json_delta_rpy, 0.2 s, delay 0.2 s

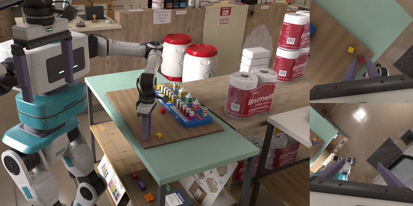R 410 -332 458, 0 0 -100, 0 -100 0, 128. L 414 168 41, 0 0 -100, 21 -98 0, 34. Base. Camera 986 -836 788, -42 79 -45, 87 49 3

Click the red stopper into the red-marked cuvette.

{"left": {"rotation": {"roll": 0.0, "pitch": 0.1, "yaw": -0.1}, "grip": 0.09}}
